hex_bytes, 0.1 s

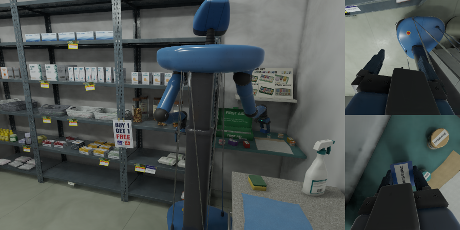R 893 534 1753, 32 93 16, 45 0 -89, 55. L 87 577 1497, 0 100 0, 84 0 -55, 94. Base. Camera 594, 0 23 97, 100 -2 0

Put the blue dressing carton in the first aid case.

75A85076283A80476F716800800800800800800000800800800
